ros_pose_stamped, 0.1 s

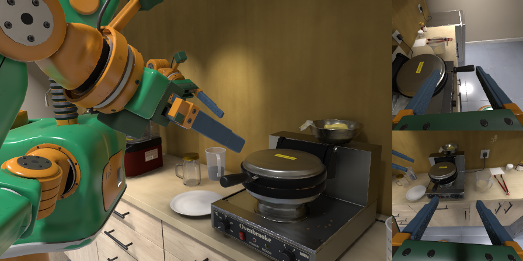R 320 -203 417, 56 66 -50, 68 -71 -18, 80. L 330 174 374, 60 -59 -54, -70 -72 0, 76. Camera 316 -559 495, -2 98 -21, 100 1 -5
right_pose: {position: {x: 0.3202, y: -0.2033, z: 0.4170}, orientation: {x: -0.819, y: -0.279, z: -0.429, w: 0.258}}
right_gripper: {position: 0.0800}
left_pose: {position: {x: 0.3303, y: 0.1739, z: 0.3738}, orientation: {x: 0.814, y: -0.331, z: 0.442, w: 0.181}}
left_gripper: {position: 0.0760}

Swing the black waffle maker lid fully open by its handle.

right_pose: {position: {x: 0.3201, y: -0.2036, z: 0.4171}, orientation: {x: -0.819, y: -0.279, z: -0.430, w: 0.258}}
left_pose: {position: {x: 0.3345, y: 0.1662, z: 0.3609}, orientation: {x: 0.788, y: -0.403, z: 0.442, w: 0.146}}
left_gripper: {position: 0.0720}
